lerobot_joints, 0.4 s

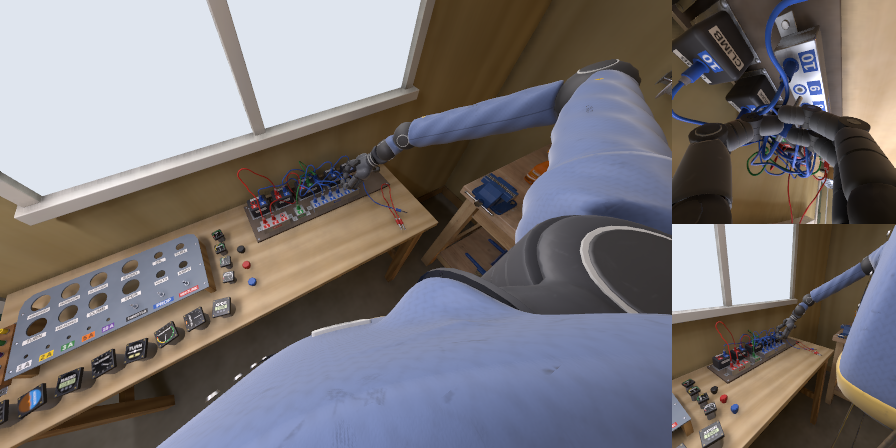R joints 84 64 -118 100 -21 2 -41, 791 -369 104, 40 46 -79, -90 35 -25, 0, tips 0 -12 158, 15 2 157, -15 14 161. Torso joints 919. Base. Head -24 57. Camera 121 -38 871, 50 -22 -84, -40 -92 0
{"j1.pos": 84.0, "j2.pos": 63.8, "j3.pos": -118.4, "j4.pos": 99.9, "j5.pos": -20.6, "j6.pos": 2.0, "j7.pos": -41.1, "grip.pos": 0, "thumb_x.pos": 0.0, "thumb_y.pos": -11.9, "thumb_z.pos": 158.5, "index_x.pos": 15.2, "index_y.pos": 2.1, "index_z.pos": 157.4, "middle_x.pos": -15.2, "middle_y.pos": 14.0, "middle_z.pos": 160.8, "t1.pos": 918.9, "forward.pos": 0.0, "left.pos": 0.0, "turn_left.pos": 0.0, "pan.pos": -23.5, "tilt.pos": 56.6}

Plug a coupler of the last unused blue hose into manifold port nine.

{"j1.pos": 83.5, "j2.pos": 63.4, "j3.pos": -118.3, "j4.pos": 99.6, "j5.pos": -20.3, "j6.pos": 2.0, "j7.pos": -41.1, "grip.pos": 0, "thumb_x.pos": 0.0, "thumb_y.pos": -3.2, "thumb_z.pos": 153.3, "index_x.pos": 15.2, "index_y.pos": -0.2, "index_z.pos": 155.8, "middle_x.pos": -15.2, "middle_y.pos": 3.0, "middle_z.pos": 155.6, "t1.pos": 918.8, "forward.pos": -0.1, "left.pos": 0.0, "turn_left.pos": 0.0, "pan.pos": -23.4, "tilt.pos": 56.6}
